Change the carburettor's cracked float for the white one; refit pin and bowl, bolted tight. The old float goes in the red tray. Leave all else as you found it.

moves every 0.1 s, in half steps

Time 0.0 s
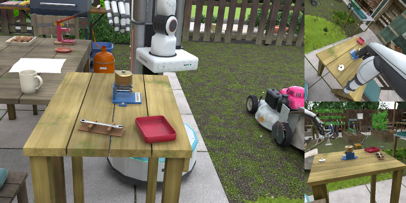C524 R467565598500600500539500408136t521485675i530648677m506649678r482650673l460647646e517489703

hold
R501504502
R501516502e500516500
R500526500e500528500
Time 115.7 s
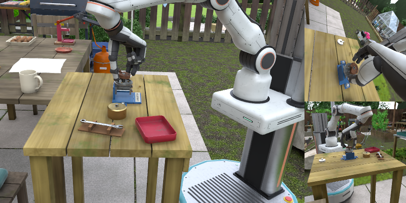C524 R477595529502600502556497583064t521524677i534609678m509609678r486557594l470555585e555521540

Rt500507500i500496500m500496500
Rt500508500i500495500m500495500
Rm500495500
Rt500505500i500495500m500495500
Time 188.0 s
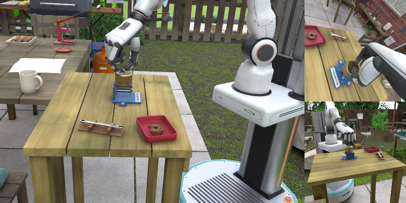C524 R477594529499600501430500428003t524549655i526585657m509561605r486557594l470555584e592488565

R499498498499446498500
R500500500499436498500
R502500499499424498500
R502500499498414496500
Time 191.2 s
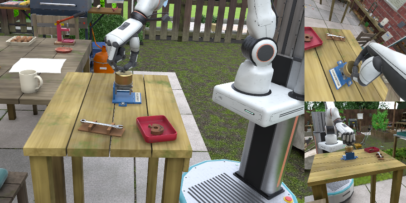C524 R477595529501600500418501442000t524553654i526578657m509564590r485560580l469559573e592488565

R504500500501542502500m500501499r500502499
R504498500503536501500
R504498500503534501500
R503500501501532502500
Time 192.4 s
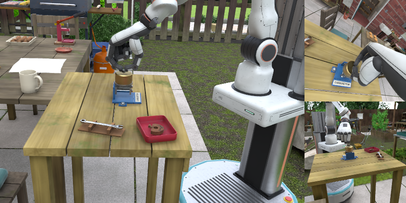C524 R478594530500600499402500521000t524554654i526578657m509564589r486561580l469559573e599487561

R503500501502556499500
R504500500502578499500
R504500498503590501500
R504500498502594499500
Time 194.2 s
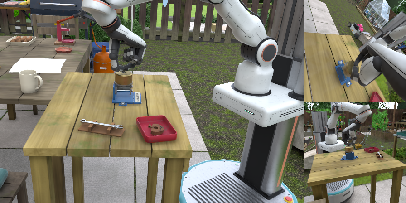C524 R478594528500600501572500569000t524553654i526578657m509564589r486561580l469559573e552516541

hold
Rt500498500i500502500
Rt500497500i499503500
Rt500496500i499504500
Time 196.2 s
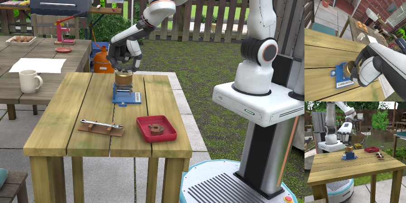C524 R478595529501600501408501540002t524549654i525585657m509562605r486557594l469556584e595488558

R501496502497446504500
R501498502496460502500
R499498503498462501500
R499498503498462501500
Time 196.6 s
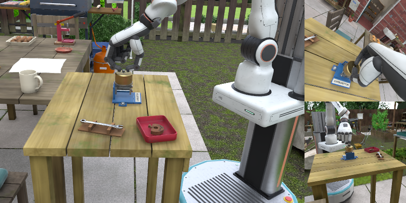C524 R478595529501600501400501508002t524549654i525585657m509562605r486557594l469556584e599486562

R499498503498464501500
R499498503498464501500
R501498502498466501500
R500498500498466501500
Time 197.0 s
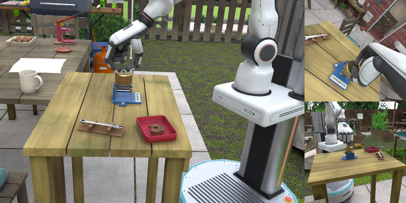C524 R477595529500600501402500480002t524549654i525585657m509562605r486557594l469556584e599486563

R500498500497466499500
R498498501497466499500
R498498501498466501500
R500498500498464501500
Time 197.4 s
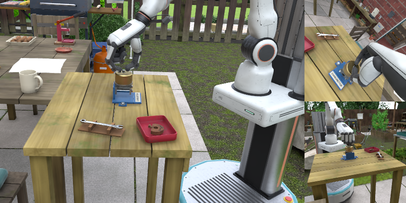C524 R477595529500600501410501456002t524549654i525585657m509562605r486557594l469556584e596487564

R500498500497458499500
R500500500497452499500
R500498500497450499500
R500498500499448498500
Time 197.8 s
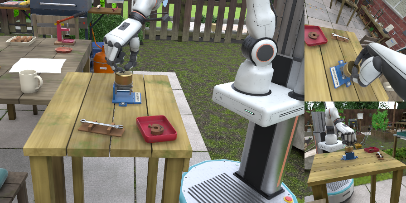C524 R477595529500600501433500426002t524549654i525585657m509562605r486557594l469556584e589489565

R500500500499436498500
R501500497499424498500
R502500499499414498500
R502500499499406498500
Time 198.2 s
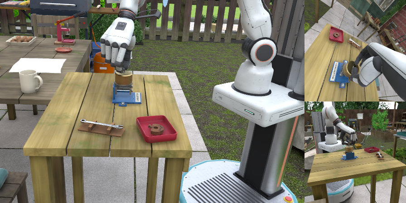C524 R477594529499600501483501402002t524549654i525585657m509562605r486557594l469556584e575494565

R502502499498414496500
R502502499500452496500
hold
hold
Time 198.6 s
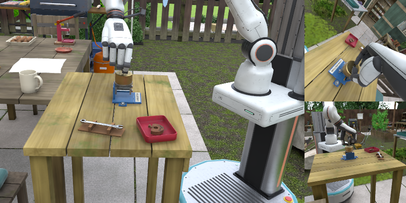C524 R477595528499600500523501403002t524549654i525585657m509562605r486557594l469556584e563501564

hold
Rt500503501i500496500
Rt500505501i500495500
Ri500495500
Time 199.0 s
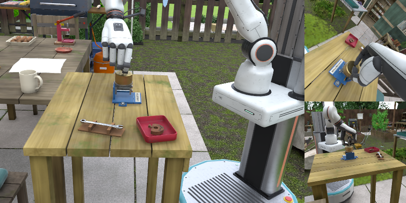C524 R477595528500600500523500403000t524552655i526582657m509562605r486557594l469556584e563501564

Rt501500500i501494500
Ri501494499
Ri500497499
Rt500503498m500500499
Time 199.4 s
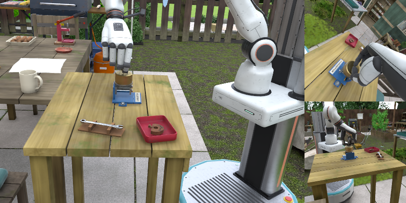C524 R477595528500600500523500403000t525551655i526578657m509562605r486557594l469556584e563501564

Rt500505498i500498498m500500496r500501497l501500497
Rm500500495r500500496
Ri501497498m500500495r500500496l501501496
R503498501500512500500m500500495r500500496l501501496
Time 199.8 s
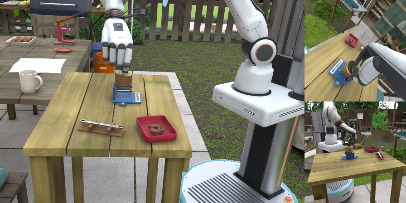C524 R477595528500600500521500402000t524553654i526578657m509562600r486557589l470556580e563501564

R501498502500550500500m500500496r500501496l500501497
R502498504500582500500i500496498l500501497
R502498504499592503500t500505498m500501497r500501497l500501498
R502498504499590503500t501505498i501495498m500501497r499501497l500501497
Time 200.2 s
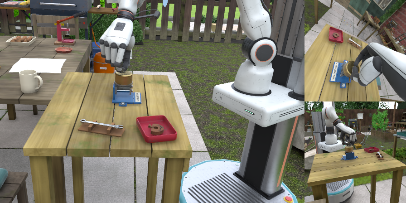C524 R477595529501600500464501407000t524553654i526578657m509563595r486558585l470558577e576494566

R504498503499580503500t501506498m500501496r499501497l500501497
R504498503500564504500i501494497m500501496r499501497l500501497
R504498503502554504500
R504500503503552501500m500500497r500502497l500501498
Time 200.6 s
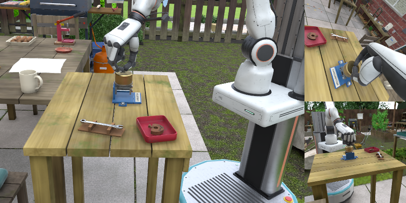C524 R477595529501600500424501435000t524553655i526578657m509564591r485559582l469559574e590488565

R504500503501548502500
R503500501501542502500
R503500501501536502500
R504500500503532501500
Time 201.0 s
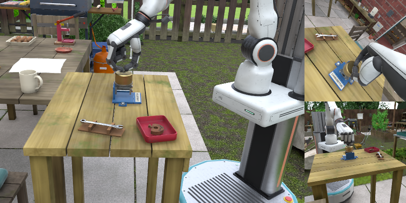C524 R477595530500600500408500461000t524554655i526578657m509563589r486560580l469560573e597487564

R503500501503532501500
R503500501501534502500
R503500501500534500500
R503500501502534499500
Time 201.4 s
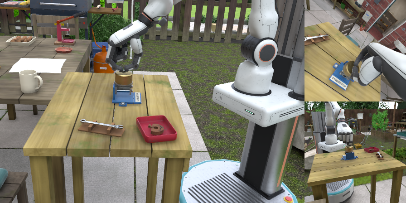C524 R477595530500600499401500485000t524554655i526578657m509563589r486560580l469560573e599486563

R503500501503536501500
R503500501503538501500
R503500501502538499500
R503500501502538499500
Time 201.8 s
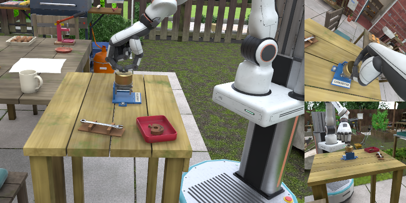C524 R477595530500600499401500510000t524554655i526578657m509563589r486560580l469560573e599486562

R503500501502536499500
R504500500502554499500
R504500498502576499500
R504500498503588501500
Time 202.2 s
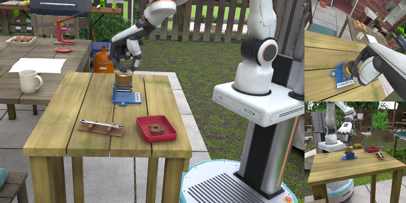C524 R478595530500600499418500557000t524554655i526578657m509563589r486560580l469560572e594488558

R504500498502592499500
R504500498502596499500
R504500498501598497500
R503500496501598497500
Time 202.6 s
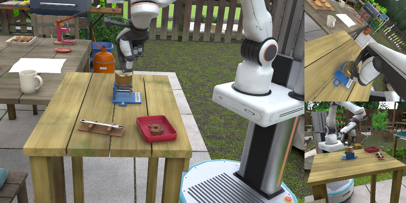C524 R478594529499600500478500598000t524553655i526578657m509563589r486560580l469560572e579495547

R501502497501600497500
R501502497500602496500
R501502497498606496500
R501502497498606496500
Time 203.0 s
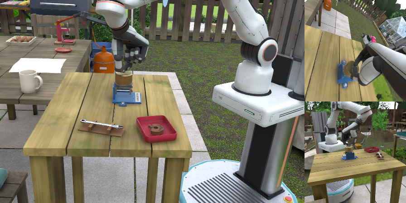C524 R478594529499600501553500585000t524553655i526578657m509563589r486560580l469560572e560509540

R501502497499578498500
R502502499497536499500
hold
hold
